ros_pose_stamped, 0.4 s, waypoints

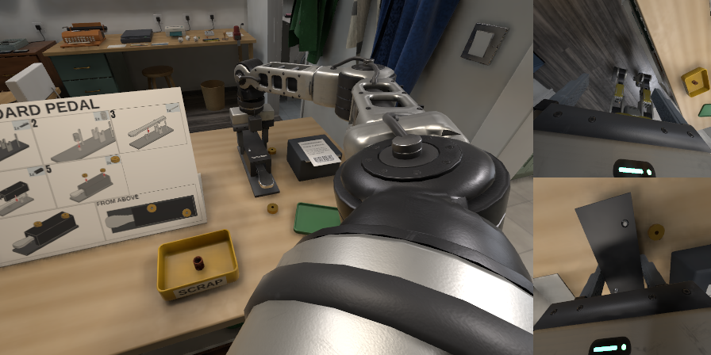R 412 -589 53, 0 0 -100, -71 -71 0, 58. L 367 168 315, 0 0 -100, 0 -100 0, 110. Base. Head -61 40. Camera 81 -74 449, 37 -67 -64, -87 -49 0
right_pose: {position: {x: 0.4122, y: -0.5885, z: 0.0527}, orientation: {x: -0.924, y: 0.382, z: 0.000, w: 0.001}}
right_gripper: {position: 0.0576}
left_pose: {position: {x: 0.3672, y: 0.1678, z: 0.3150}, orientation: {x: -1.000, y: -0.001, z: 0.000, w: 0.000}}
left_gripper: {position: 0.1100}
base: {forward: 0.0000, left: 0.0000, turn_left: 0.000}
head: {pan: -1.064, tilt: 0.697}

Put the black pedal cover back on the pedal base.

right_pose: {position: {x: 0.4121, y: -0.5887, z: 0.0447}, orientation: {x: -0.924, y: 0.382, z: -0.001, w: 0.001}}
right_gripper: {position: 0.0471}
left_pose: {position: {x: 0.3671, y: 0.1679, z: 0.3150}, orientation: {x: -1.000, y: -0.001, z: 0.000, w: 0.000}}
